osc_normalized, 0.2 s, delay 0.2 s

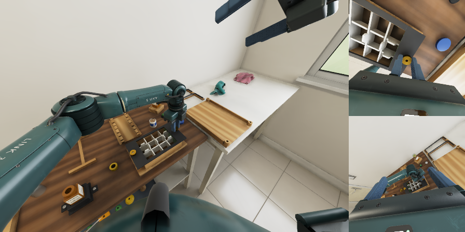R 402 -177 479, 69 50 -52, 32 -86 -40, 110. L 511 -58 78, 0 0 -100, 71 -71 0, 23. Base. Camera 113 -9 500, 75 -8 -66, -11 -99 0

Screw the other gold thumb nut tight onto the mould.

[0.000, 0.000, 0.000, 0.000, 0.000, 0.000, -1.00, -0.003, 0.000, 0.000, 0.000, -0.001, -0.626, 1.00, 0.000, 0.000, 0.000]
